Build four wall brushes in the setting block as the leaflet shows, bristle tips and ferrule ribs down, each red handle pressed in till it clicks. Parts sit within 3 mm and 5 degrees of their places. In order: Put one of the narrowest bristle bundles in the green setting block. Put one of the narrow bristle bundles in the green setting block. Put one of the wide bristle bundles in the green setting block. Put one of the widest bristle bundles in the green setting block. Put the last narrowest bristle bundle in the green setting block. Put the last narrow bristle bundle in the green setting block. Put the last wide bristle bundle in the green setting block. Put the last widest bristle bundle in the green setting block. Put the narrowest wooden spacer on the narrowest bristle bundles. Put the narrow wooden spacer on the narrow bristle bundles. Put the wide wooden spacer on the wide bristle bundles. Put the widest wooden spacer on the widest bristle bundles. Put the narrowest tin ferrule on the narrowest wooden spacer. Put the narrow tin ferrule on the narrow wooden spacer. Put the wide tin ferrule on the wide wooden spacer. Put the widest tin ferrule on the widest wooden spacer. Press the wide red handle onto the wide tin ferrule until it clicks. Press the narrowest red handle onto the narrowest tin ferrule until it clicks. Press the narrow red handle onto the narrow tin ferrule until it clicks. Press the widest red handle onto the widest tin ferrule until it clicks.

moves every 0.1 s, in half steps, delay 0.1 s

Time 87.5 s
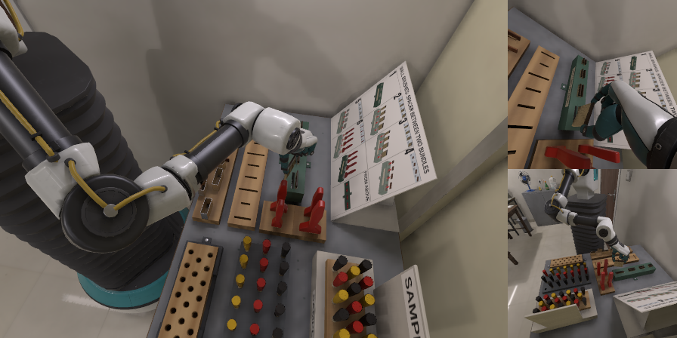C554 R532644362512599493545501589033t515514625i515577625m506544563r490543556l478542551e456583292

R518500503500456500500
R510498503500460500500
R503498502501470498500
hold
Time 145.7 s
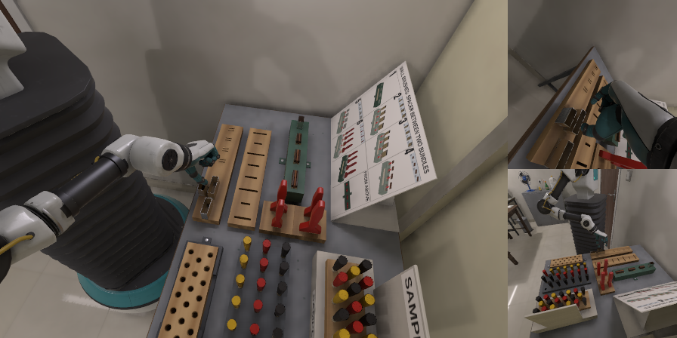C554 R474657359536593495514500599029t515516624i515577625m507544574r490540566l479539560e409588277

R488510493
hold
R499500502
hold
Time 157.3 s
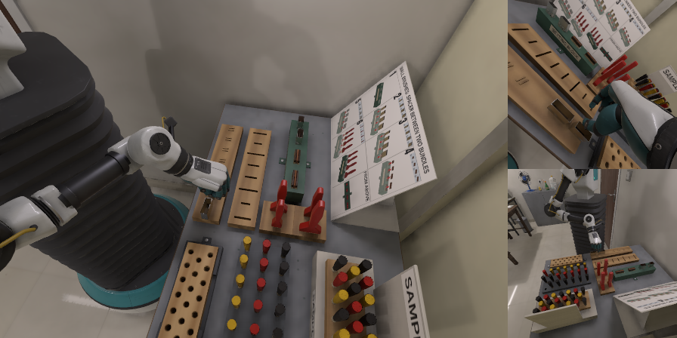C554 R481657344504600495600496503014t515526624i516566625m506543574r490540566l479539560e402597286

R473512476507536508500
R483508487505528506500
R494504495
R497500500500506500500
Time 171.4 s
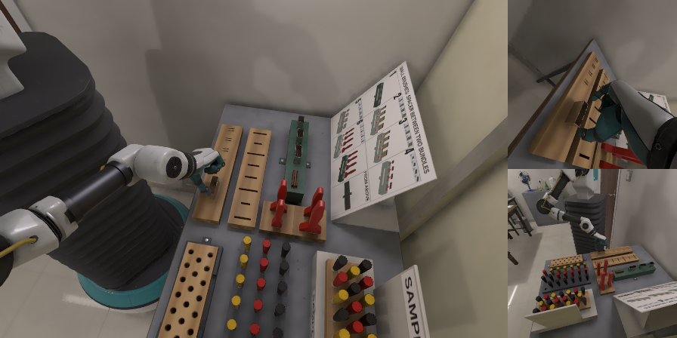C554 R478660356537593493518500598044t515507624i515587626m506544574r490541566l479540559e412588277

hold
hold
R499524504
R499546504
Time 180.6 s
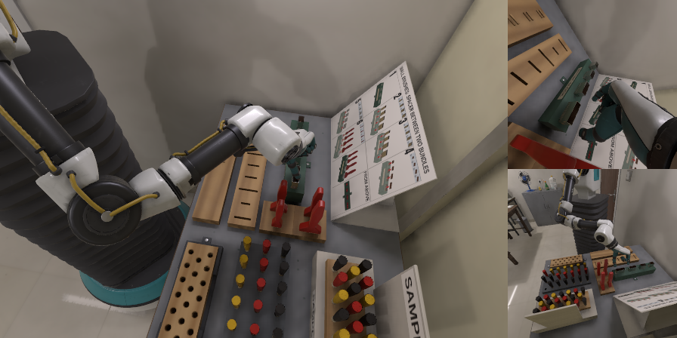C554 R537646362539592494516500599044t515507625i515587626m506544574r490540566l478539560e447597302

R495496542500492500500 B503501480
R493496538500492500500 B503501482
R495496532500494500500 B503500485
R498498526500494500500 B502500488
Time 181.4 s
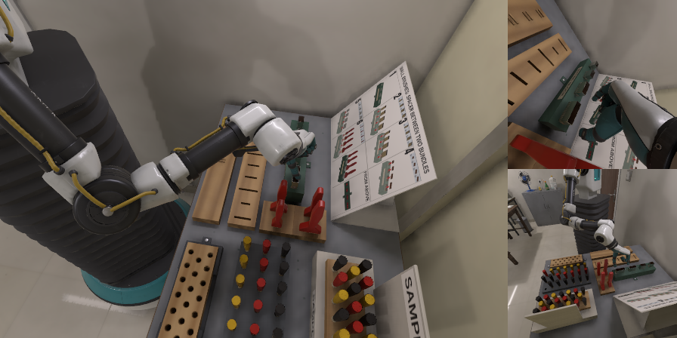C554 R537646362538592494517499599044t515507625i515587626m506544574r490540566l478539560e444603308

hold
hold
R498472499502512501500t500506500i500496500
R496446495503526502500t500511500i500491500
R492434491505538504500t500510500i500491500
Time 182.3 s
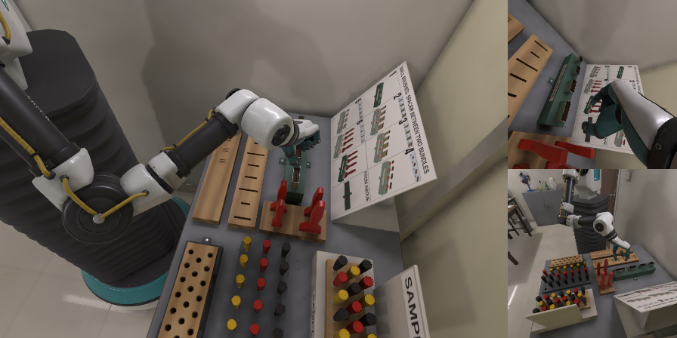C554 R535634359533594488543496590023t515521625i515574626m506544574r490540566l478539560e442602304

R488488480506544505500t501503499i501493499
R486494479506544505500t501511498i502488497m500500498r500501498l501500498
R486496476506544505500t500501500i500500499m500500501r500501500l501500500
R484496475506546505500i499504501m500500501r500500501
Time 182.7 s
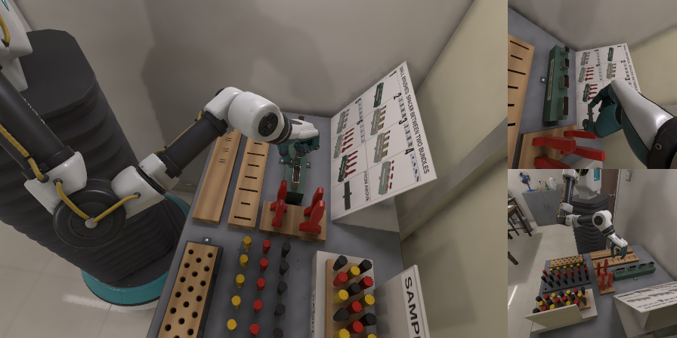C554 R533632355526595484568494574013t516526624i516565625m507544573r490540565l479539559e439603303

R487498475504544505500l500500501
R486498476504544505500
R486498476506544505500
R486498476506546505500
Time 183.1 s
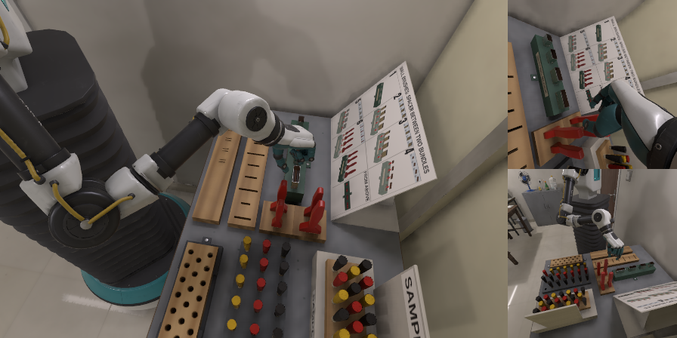C554 R530632350517597481586495551017t515525624i515569626m507544574r490540566l479539560e436604303

R487498477506544505500
R490498480505544506500
R491500483505544506500
R492500484504544505500
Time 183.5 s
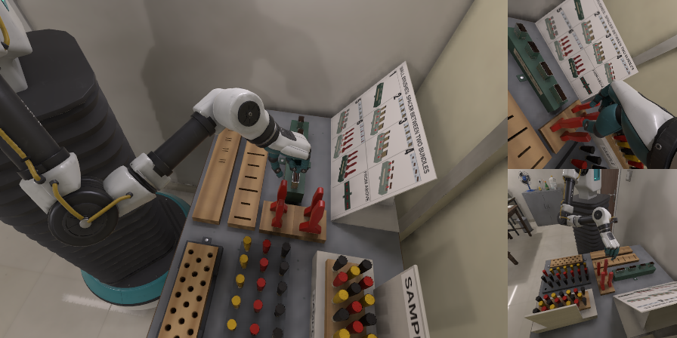C554 R527632345508598482597496523017t515525624i515569626m507544574r490540566l479539560e435606305

R493500487505544504500
R496500492505540504500
R496500495505534504500
R497498500503522502500
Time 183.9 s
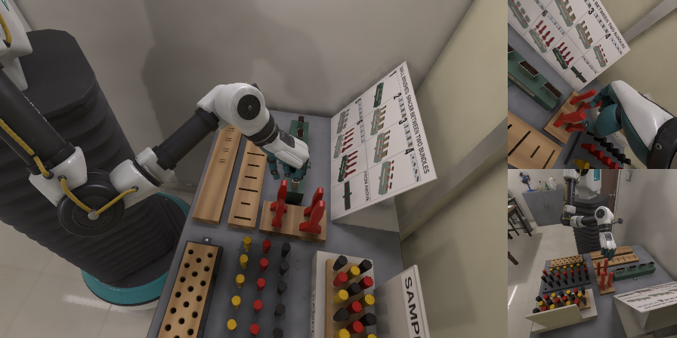C554 R526633342500599485600499494017t515525624i515569626m507544574r490540566l479539560e435608310

hold
R499498502
hold
hold
hold
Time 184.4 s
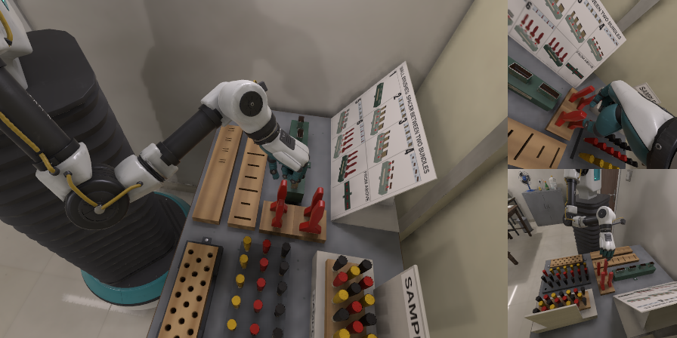C554 R525633342498599487599500485017t515525624i515569626m507544574r490540566l479539560e436609313

R499528502
R499554502
R497556500499500502500
R499530502
R499510502
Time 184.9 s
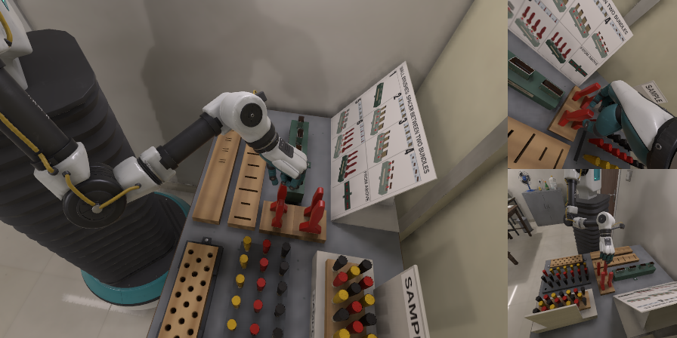C554 R525641342497599486599501485017t515524624i515569626m507544574r490540566l479539560e433610315

hold
hold
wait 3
Rt500506500i500493500
hold
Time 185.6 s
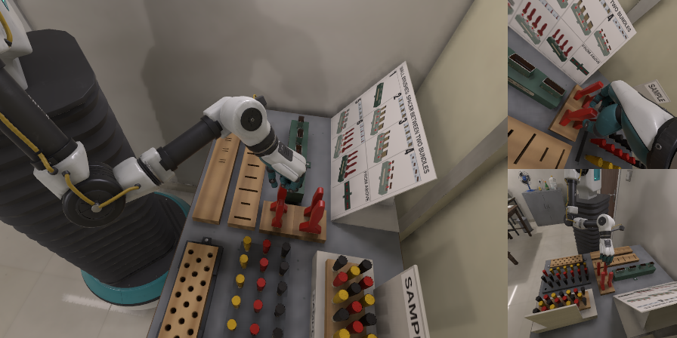C554 R525642342497599486599501485017t515524624i515569626m507544574r490540566l479539560e433610315

Rt500505500i501493500
Rt500504500i501493500
Rt500504500i501493500
Rt500501500i500497499
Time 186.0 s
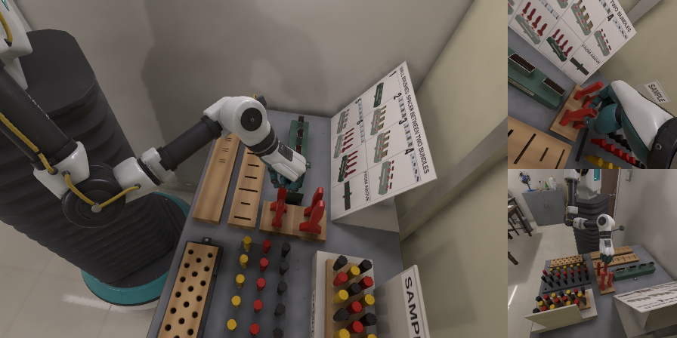C554 R525642342497599486599501485007t515530625i516561626m507544574r490540566l479539560e433610315

Rt502517494i503482492m500500498r500500498l500500499
Rt504533485i506468483m500500497r500500497l500500497
Rt506543477i509461475m500500497r500500497l501500497
Rt505541477m500500497r500500497
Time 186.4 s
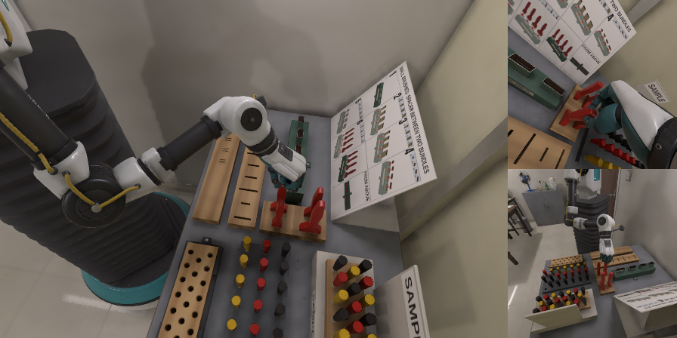C554 R525642342497599486599501485004t515532624i516558625m507544573r490540565l479539558e433610315

Rt506542477i509460475m500500497r500500497l501501497
Rm500500497r500500497
R499482502t505540478m500500497r500500497l500500498
R499456502m500500497r500500497l500500498
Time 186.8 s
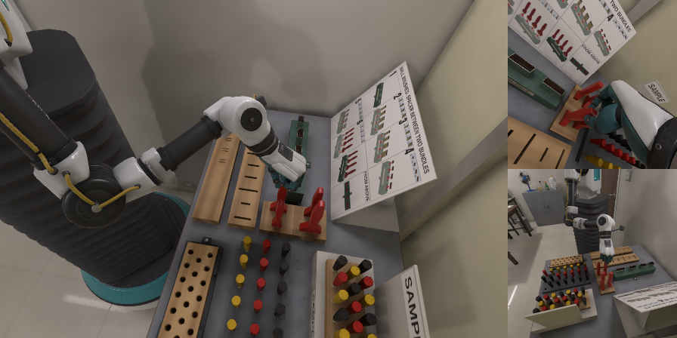C554 R526642342497599486599500485003t515533624i516559625m507544569r490540561l479540555e433610315

R501428506500494500500
R500412513500480500500m500500497r500501498l500501498
R504410521500468500500
R506418528500460500500
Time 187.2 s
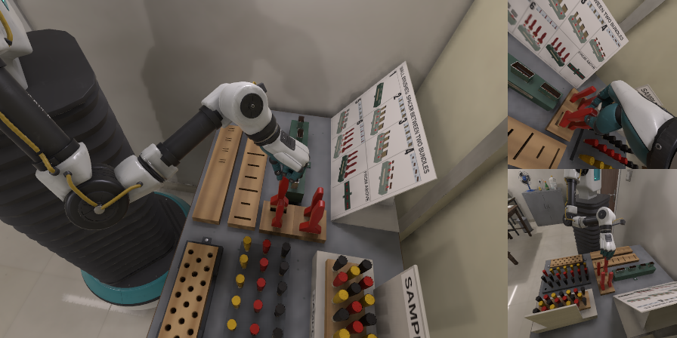C554 R526632343498599486599500489003t515534624i516559625m507544566r491540558l479540552e436608312

R511432534500456500500i509459474m500501498r499501499l500501499
R512450540500454500500
R513464545500454500500
R515478549500456500500t506540478r500502499
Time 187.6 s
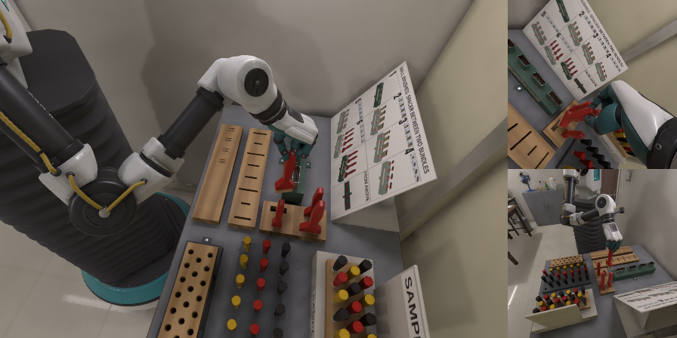C554 R528619348502599486599500517004t515534624i516559625m507545563r490541557l478541551e443603308

R517488553500456500500
R517494556500454500500
R517496556500454500500
R517496556502456501500
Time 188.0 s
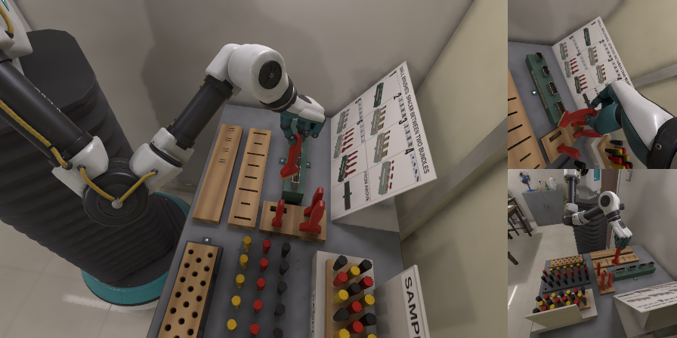C554 R531616358506599486589501545004t515534624i516559625m507545563r490543556l478542551e447603313

R517496556502456501500
R517496556501454498500
R517498553501454498500
R515500552501454498500
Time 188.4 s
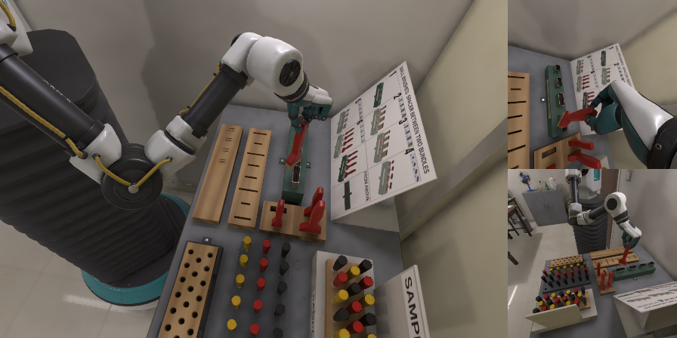C554 R535616368509599489572501569004t515534624i516559625m507545563r490543556l478542551e452602321

R513504548500456500500
R512508543500456500500
R510510536500456500500
R508508532501454498500
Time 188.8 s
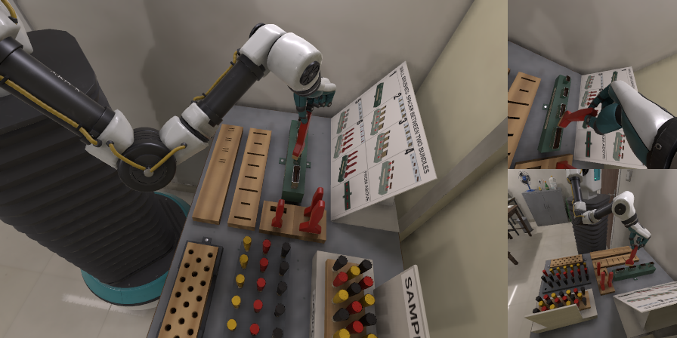C554 R539618378512599492548501588004t515534624i516559625m507545563r490543556l478542551e457600329

R504506524501456498500
R502504517502460501500
R499502507502472501500
R499498504500484500500
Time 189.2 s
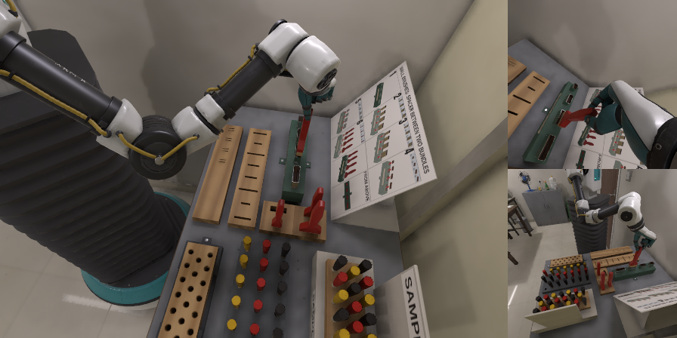C554 R540620383514599496521501598004t515534624i516559625m507545563r490543556l478542551e461596333

R497496500
hold
hold
hold
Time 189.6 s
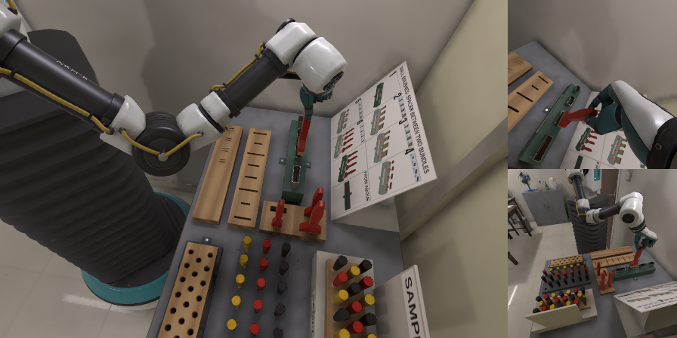C554 R541620383514599497514501599004t515534624i516559625m507545563r490543556l478542551e463595333

hold
R497496498
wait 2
Rt507540478
hold
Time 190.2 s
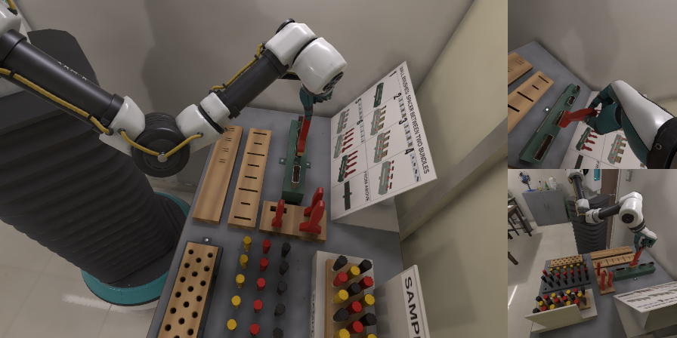C554 R541620383514599497515501599004t515534624i516559625m507545563r490543556l478542551e462595333

hold
R497502500504504501500
R497510500507506501500
R497518500
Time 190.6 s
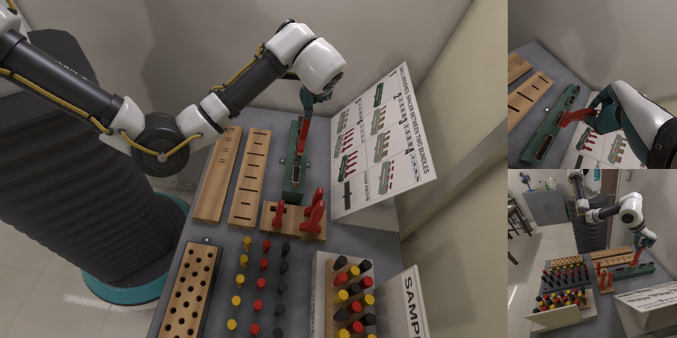C554 R541620383514599498515500599004t515534624i516559625m507545563r490543556l478542551e462595333

R497518500
R496514502
hold
hold
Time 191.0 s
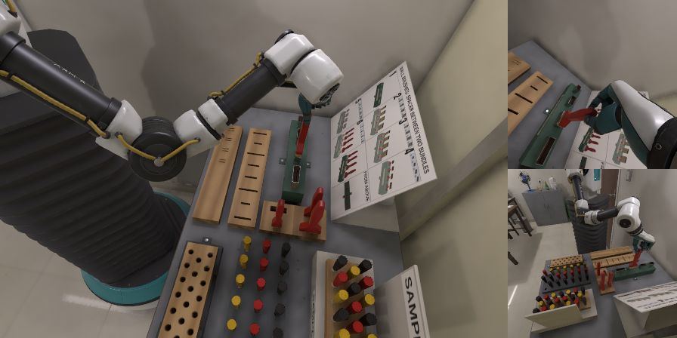C554 R541624383513599500517498598004t515534624i516559625m507545563r490543556l478542551e461597331

hold
R497504500
R497512500
R497518500
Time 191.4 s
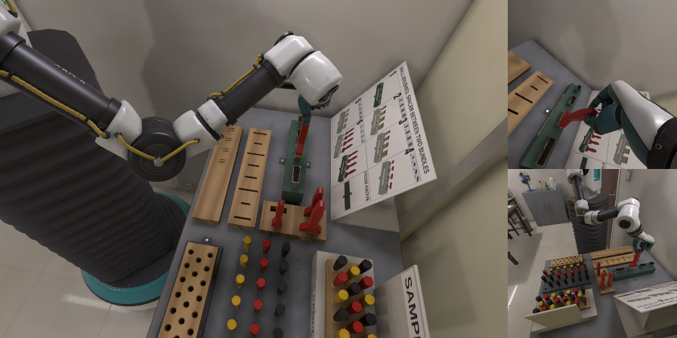C554 R540625383513599500517498598004t515534624i516559625m507545563r490543556l478542551e461597331

R497518500
R496520499
R496524499
R497528498
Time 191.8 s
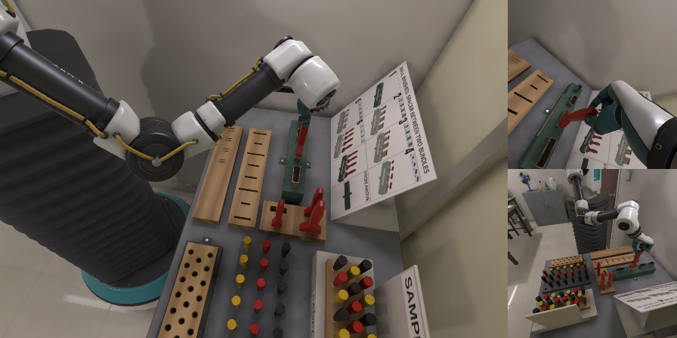C554 R540627383515599501517497598003t515534623i516560626m507545563r490543556l478542551e460597332

R498532499
hold
hold
R497518500
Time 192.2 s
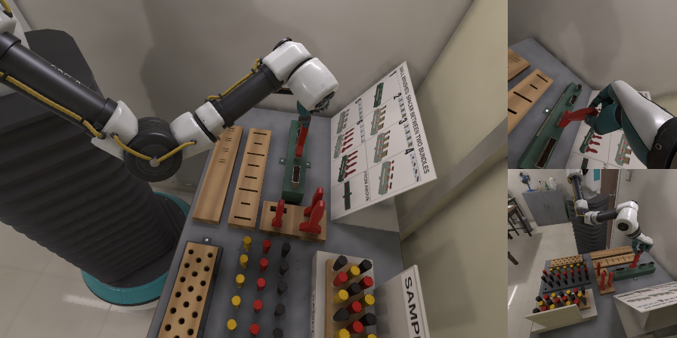C554 R540627383515599501517496598003t515535623i516560625m507545563r490543556l478542551e460597332

R497504500
R497492500
R499480502
R499478502
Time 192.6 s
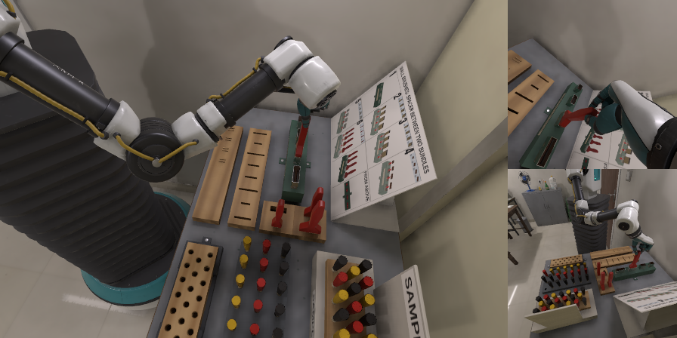C554 R540627383513599500517497598003t515535623i516560625m507545563r490543556l478542551e460597331

R496482502
hold
hold
Rt505539479
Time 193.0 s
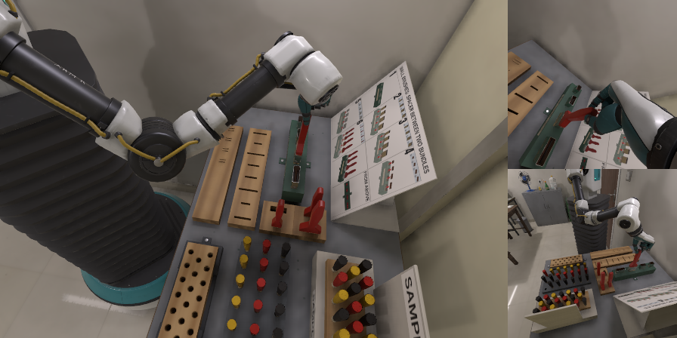C554 R540625383513599500517498598003t515535623i516560625m507545563r490543556l478542551e461597331

hold
R497504500
R497514500
R496514499
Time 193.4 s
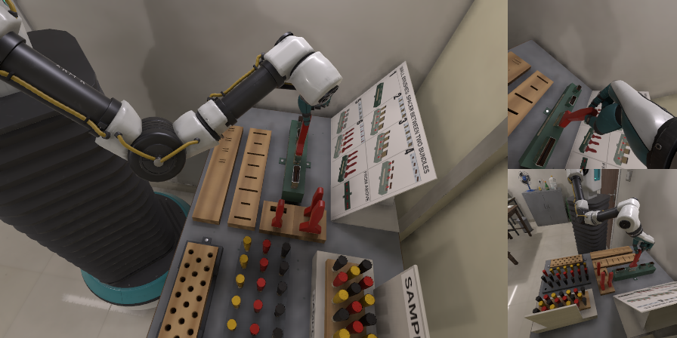C554 R540626383513599500517497598003t515535623i516560625m507545563r490543556l478542551e461597331

hold
hold
R497500500t503525490i505472488
Rt501504499i501495499
Rt500499500i500502500
